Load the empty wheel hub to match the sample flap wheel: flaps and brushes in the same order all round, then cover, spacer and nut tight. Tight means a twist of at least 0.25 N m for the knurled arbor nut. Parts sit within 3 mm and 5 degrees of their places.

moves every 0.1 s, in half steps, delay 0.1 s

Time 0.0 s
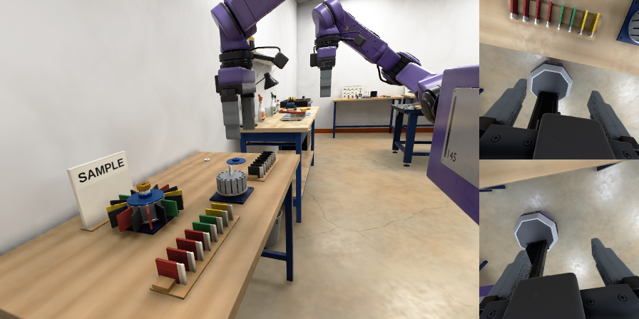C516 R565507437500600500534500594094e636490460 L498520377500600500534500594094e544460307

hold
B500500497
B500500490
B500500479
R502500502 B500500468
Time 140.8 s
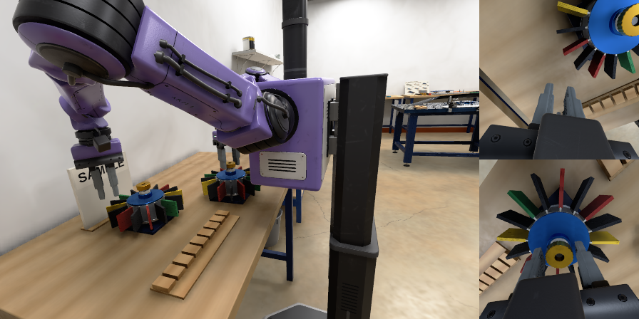C516 R486563451500600500435500424047e517491527 L415553379500600500588500547019e463478313

R500500500500362502500
R500502500500362502500e493556511
R500500500500362500500
R500500500500364500500e492556505
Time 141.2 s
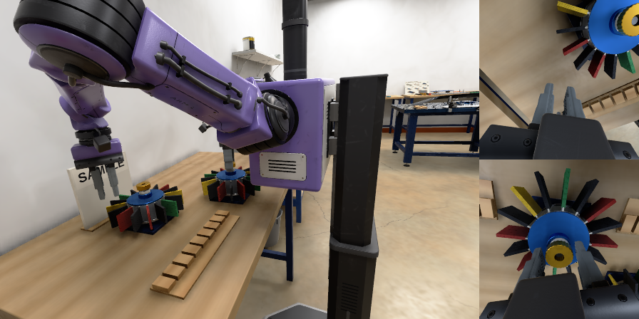C516 R485563451500600500515500401047e515500529 L415553379500600500588500547019e463478313

R500500500500364500500
R502502500500368500500e496554504
R502500502500390500500
R502500500500420500500
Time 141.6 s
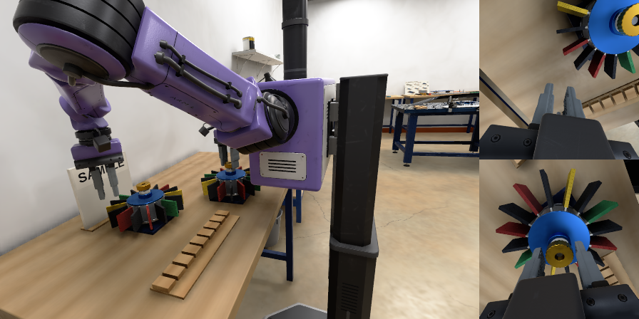C516 R486563451500600500583500444047e515509530 L415553380500600500588500547019e463478313

R500500500500456500500
hold
R500500500500496500500
R500500500
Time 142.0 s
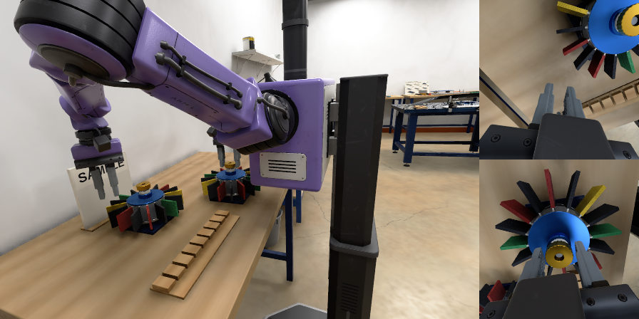C516 R486563451500600500595500468047e514511530 L415553380500600500588500547019e463478313

hold
R500500500500506500460
R500500500500530500460e500494500
R500500500500560500463
R500500500500594500500
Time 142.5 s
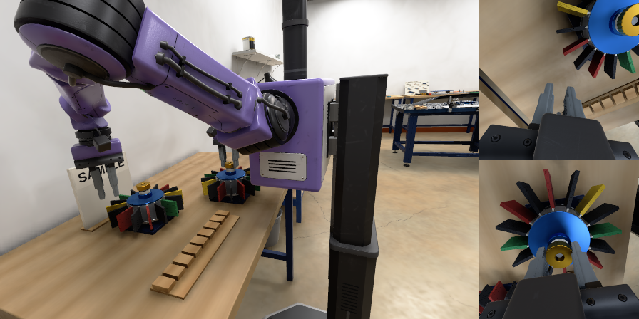C516 R486563451500600500591500459037e515510530 L415553380500600500588500547019e463478313

R500500500500616500500e504456498
R500500500500628500500
R500500500500632500500e506452496
R500500500500632500500
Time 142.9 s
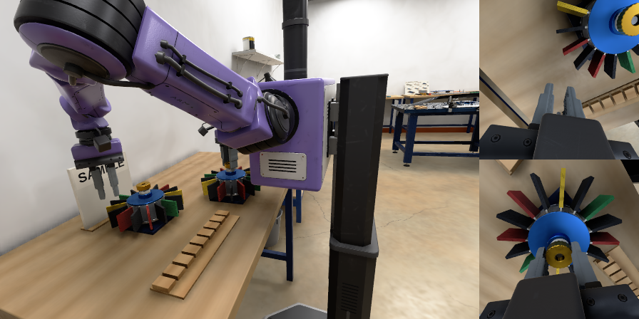C516 R486563451500600500544500410037e515501529 L415553380500600500588500547019e463478313

R500500500500632500500e505452492
R500500500500632500500
R500500500500634500500e507452489
R500500500500634500500
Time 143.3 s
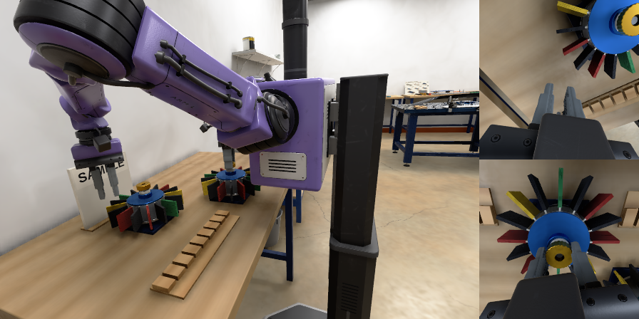C516 R486563451500600500474500403037e516495528 L415553380500600500588500547019e463478313

R500500500500634500500e507454483
R500500500500632500500
R500500500500632500500
R500500500500632500500e510446475
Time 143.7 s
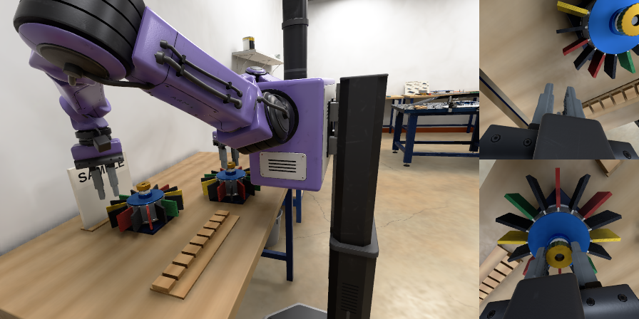C516 R486563451500600500407500463037e518483524 L415553380500600500588500547019e463478313

R500500500500632500500
R500500500500632500500e512448471
R500500500500632500500
R500500500500634500500e513446463
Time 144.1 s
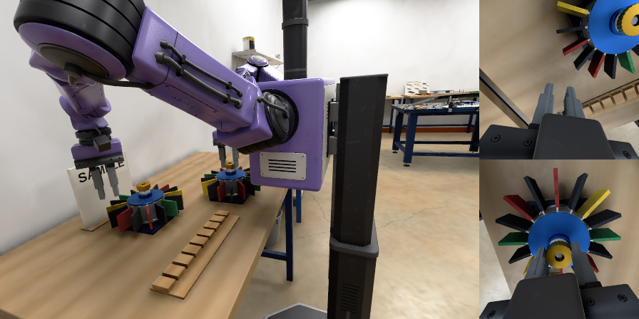C516 R486563451500600500405500533037e519476521 L415553380500600500588500547019e463478313

R500500500500634500500
R500500500500632500500e516446454
R500500500500632500500
R500500500500632500500e519446444
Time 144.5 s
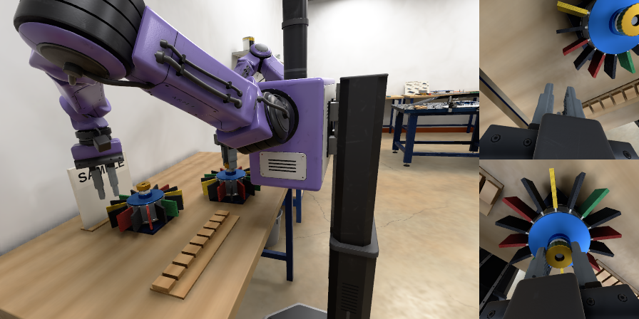C516 R485564451500600500469500595037e523463511 L415553380500600500588500547019e463478313

R500500500500630500500
R500500500500614500500
R500500500500596500500e516464451
R500500500500576500500
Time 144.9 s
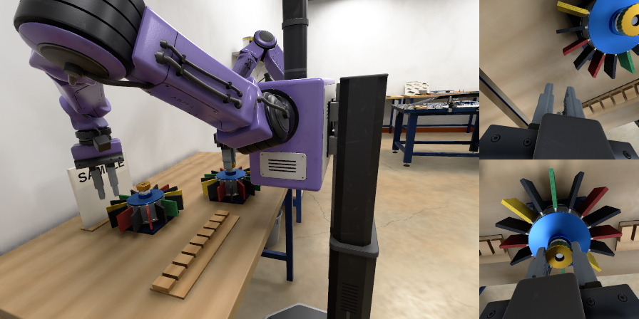C516 R485564451500600500543500590037e527454501 L415553380500600500588500547019e463478313

R500500500500562500500
R500500500500556500500
R500500500500554500500
R500500500500554500500e510486471
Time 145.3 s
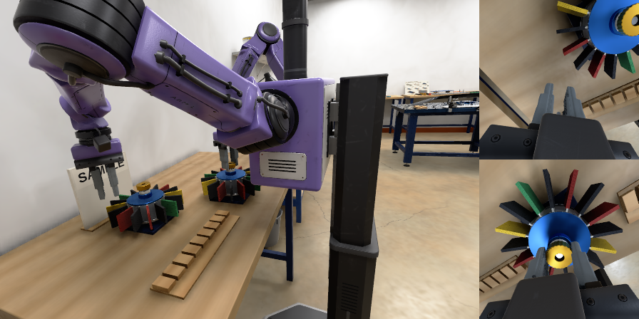C516 R486564451500600500575500567037e529451495 L415553380500600500588500547019e463478313

R500500500500554500500
R500500500500554500500
R500500500500554500500
R500500500500496500500
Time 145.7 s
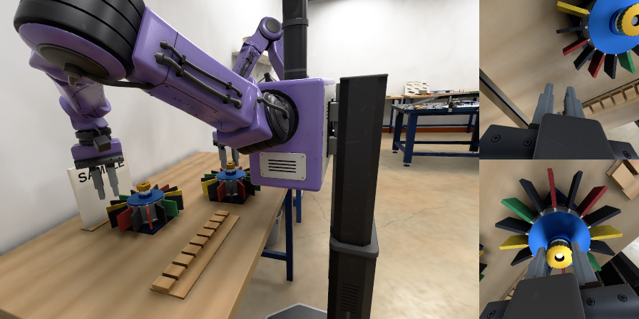C516 R486564451500600500590500543037e530449491 L415553380500600500588500547019e463478313

hold
hold
hold
hold
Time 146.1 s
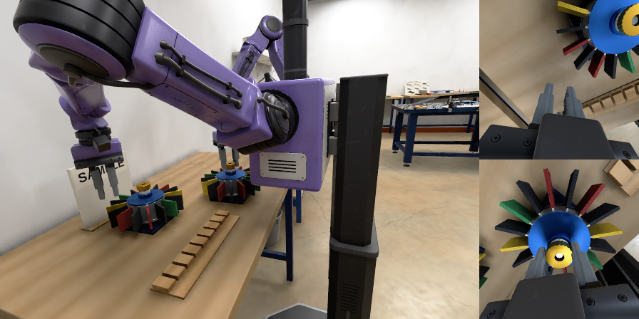C516 R486564451500600500590500543037e530449490 L415553380500600500588500547019e463478313

R500500500500496500523
hold
hold
hold
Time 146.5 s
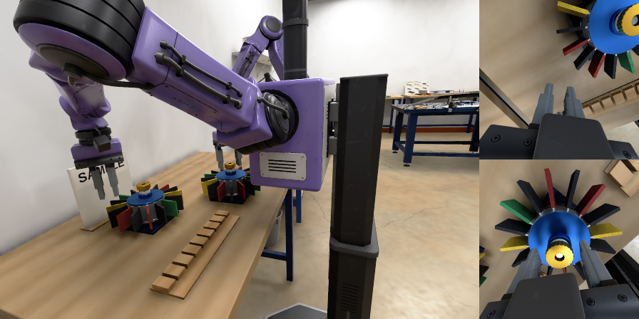C516 R485564451500600500590500544060e530449490 L415553380500600500588500547019e463478313

hold
R500490500
R500478502e515498515
R499464514e528498528
R497458532e537500539
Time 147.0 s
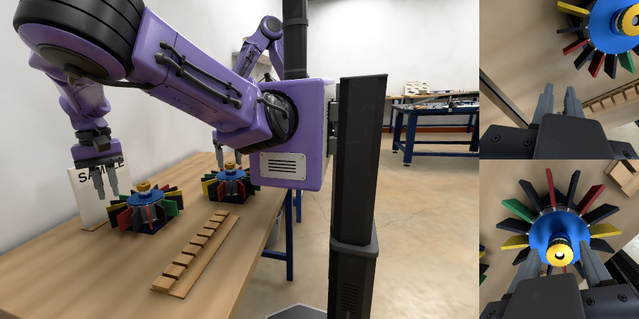C516 R485561451500600500590500544060e532449493 L415553379500600500588500547019e463478313

R491454563e549504556
R488454591e555518584
R484454616e561532601
R483454628e563548609
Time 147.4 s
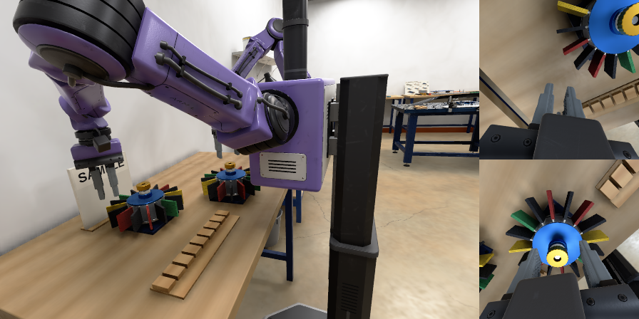C516 R484553463500600499590501545060e542451506 L415553379500600500588500547019e463478313

R483454632e563556601
R483456628502500500500e558560590
R486462616e547550564
R486468599e536542547
